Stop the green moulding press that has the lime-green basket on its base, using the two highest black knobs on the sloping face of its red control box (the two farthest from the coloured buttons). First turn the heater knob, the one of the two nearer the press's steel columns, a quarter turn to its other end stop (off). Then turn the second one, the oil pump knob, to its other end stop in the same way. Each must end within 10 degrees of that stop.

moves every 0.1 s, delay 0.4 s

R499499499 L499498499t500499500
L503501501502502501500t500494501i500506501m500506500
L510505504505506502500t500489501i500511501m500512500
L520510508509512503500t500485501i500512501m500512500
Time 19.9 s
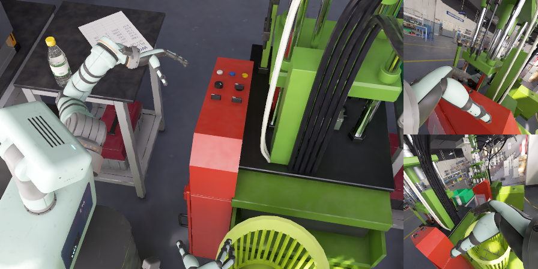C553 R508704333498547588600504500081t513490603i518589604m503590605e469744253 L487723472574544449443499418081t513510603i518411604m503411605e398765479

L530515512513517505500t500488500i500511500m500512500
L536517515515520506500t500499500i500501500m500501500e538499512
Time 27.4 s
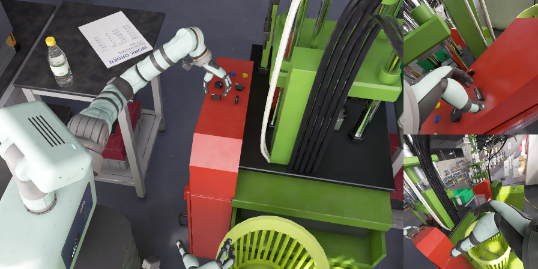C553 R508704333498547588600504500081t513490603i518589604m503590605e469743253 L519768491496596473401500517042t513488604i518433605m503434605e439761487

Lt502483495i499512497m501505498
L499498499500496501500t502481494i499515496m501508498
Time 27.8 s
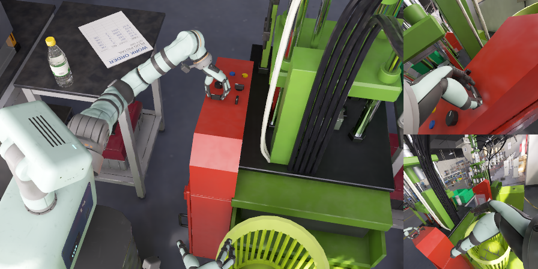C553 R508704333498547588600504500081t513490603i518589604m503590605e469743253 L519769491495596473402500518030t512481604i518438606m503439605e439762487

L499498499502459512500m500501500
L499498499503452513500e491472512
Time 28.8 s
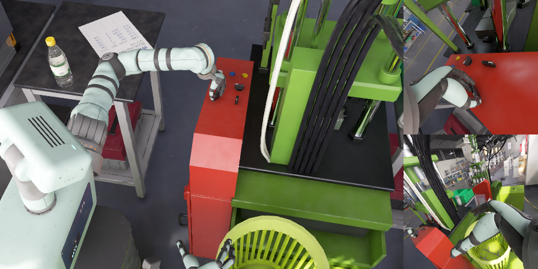C553 R508704333498547588600504500081t513490603i518589604m503590605e469743253 L519769490495596472460473413025t512479604i519439605m504445604e440727494

Lt500502500i500497500m500497500
Lt500507500i500493500m500491500
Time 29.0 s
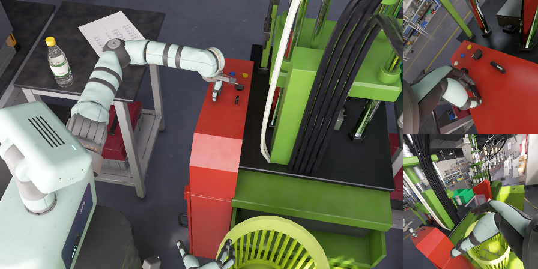C553 R508704332498547588600504500081t513490603i518589604m503590605e469743253 L520769490495596473488473405026t512480604i519438605m504445604e445718492

Lt501510500i499494500m500489501
Lt501507500i499497500
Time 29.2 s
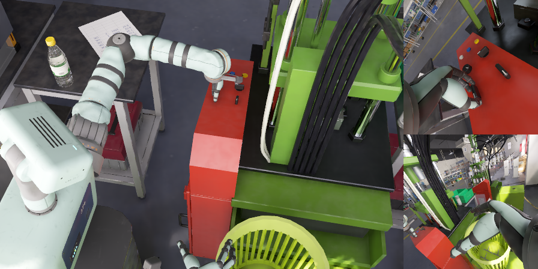C553 R508704333498547588600504500081t513490603i518589604m503590605e469743253 L519769490495596473496473404029t511482604i519437605m504444604e446717492

Lt501503500
L498497499499500500500t501500500m500498500
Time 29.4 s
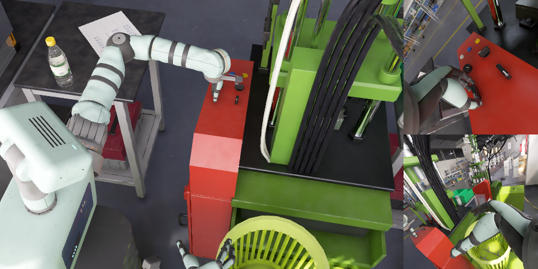C553 R508704333498547588600504500081t513490603i518589604m503590605e469743253 L519769491496596473496473404032t511483604i519435605m504442604e446717492

hold
hold
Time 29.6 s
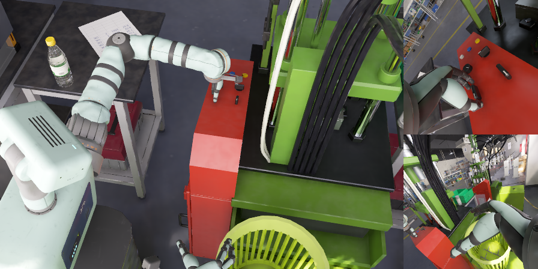C553 R508704333498547588600504500081t513490603i518589604m503590605e469743253 L519769491496596473496473404041t511488604i519431605m504436605e446717492

L499491501502501499500
L499482502504502498500t500503500i500498500m500497500
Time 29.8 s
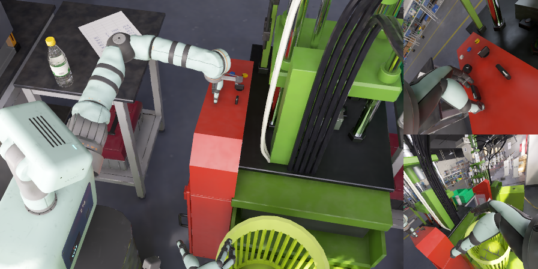C553 R508704333498547588600504500081t513490603i518589604m503590605e469743253 L519769490496596473495473404047t512491604i518431605m504432605e446717492

L499473503508504496500t500508500i500492500m500492500
L498467504512506493500t500513500i500487500m500487500
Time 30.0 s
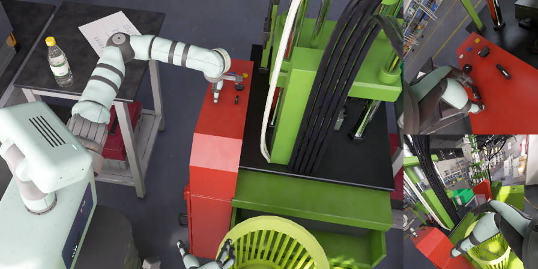C553 R508704333498547588600504500081t513490603i518589604m503590605e469743253 L519769490496596472496472404047t512490604i518431605m503431605e446717492

L498465503515509491500t500516499i500485499m500484500
L498464502518510489500t500513499i500489499m500487500
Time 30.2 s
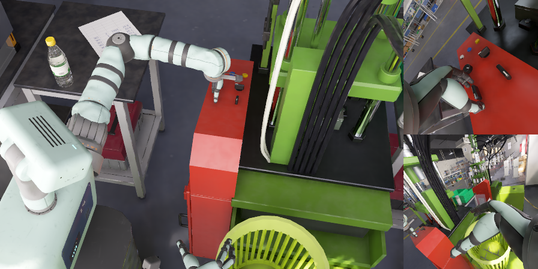C553 R508704333498547588600504500081t513490603i518589604m503590605e469743253 L520767491496596474494474404047t512490604i518431605m503431605e445717492

L497463500520511487500i500493499
L497464499521511487500
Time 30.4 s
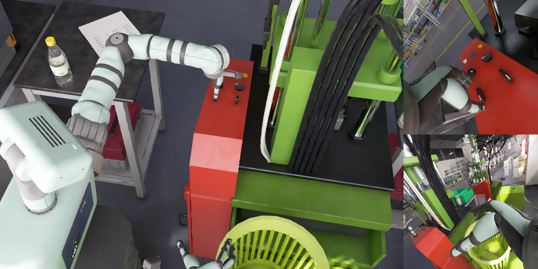C553 R508704333498547588600504500081t513490603i518589604m503590605e469743253 L520761492499598481490481402057t512495605i518425606m503426605e443719493

L497471498518509489500
L498480498513507492500
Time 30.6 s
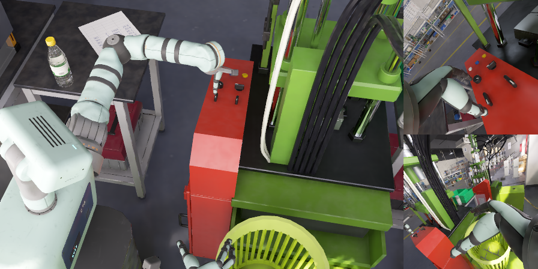C553 R508704333498547588600504500081t513490603i518589604m503590605e469743253 L520753494506600493482494402078t512506604i518415605m503415606e441722493

L499489499507504496500
L499496499503501499500
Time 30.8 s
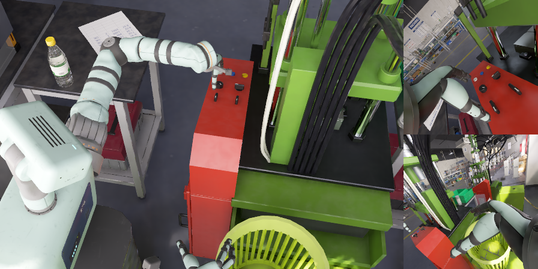C553 R508704333498547588600504500081t513490603i518589604m503590605e469743253 L520745494516598507474511404081t512510603i518411604m503411605e438725494

hold
hold
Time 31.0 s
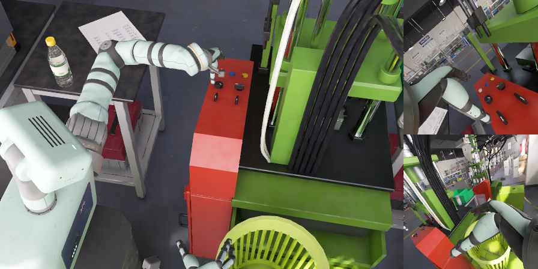C553 R508704333498547588600504500081t513490603i518589604m503590605e469743253 L520740494524595518469525408081t512510603i518412605m503411605e437728494

hold
hold
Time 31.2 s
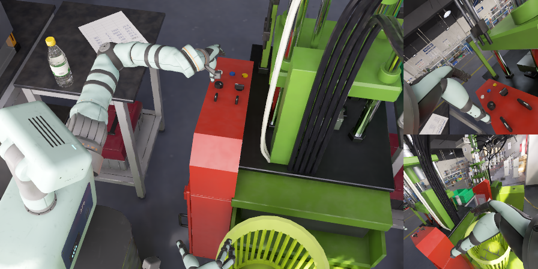C553 R508704333498547588600504500081t513490603i518589604m503590605e469743253 L520738494527594521468529410081t512510603i518412605m503411605e436729494

hold
L498499500
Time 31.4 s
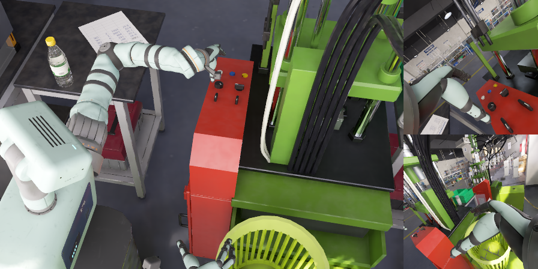C553 R508704333498547588600504500081t513490603i518589604m503590605e469743253 L520738494526594522468530410081t512510603i518412605m503411605e436729494

hold
hold
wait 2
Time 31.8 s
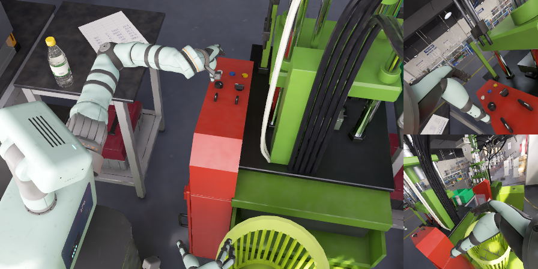C553 R508704333498547588600504500081t513490603i518589604m503590605e469743253 L520739495526594522468530410081t512510603i518412605m503411605e436729494

hold
hold
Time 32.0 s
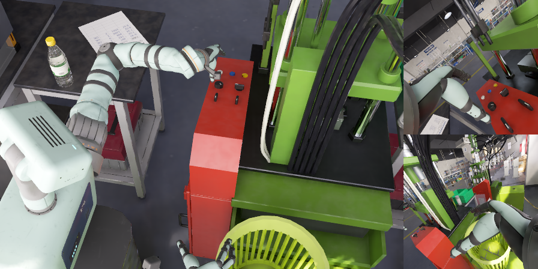C553 R508704333498547588600504500081t513490603i518589604m503590605e469743253 L520739495526594522468530410081t512510603i518412605m503411605e436729494

hold
hold
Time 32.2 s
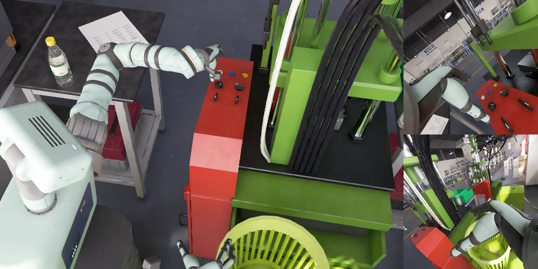C553 R508704333498547588600504500081t513490603i518589604m503590605e469743253 L520739495526594522468530410081t512510603i518412605m503411605e436729494

hold
hold
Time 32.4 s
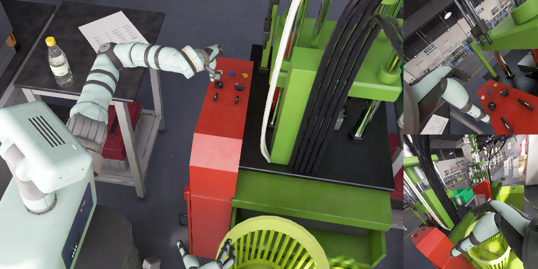C553 R508704333498547588600504500081t513490603i518589604m503590605e469743253 L520739495526594522468530410081t512510603i518412605m503411605e436729494

hold
hold
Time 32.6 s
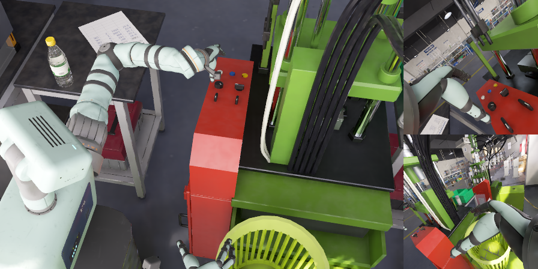C553 R508704333498547588600504500081t513490603i518589604m503590605e469743253 L520739495526594522468530410081t512510603i518412605m503411605e436729494

hold
hold
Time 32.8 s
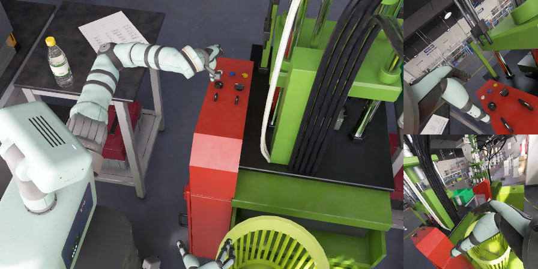C553 R508704333498547588600504500081t513490603i518589604m503590605e469743253 L520739495526594522468530410081t512510603i518412605m503411605e436729494

done
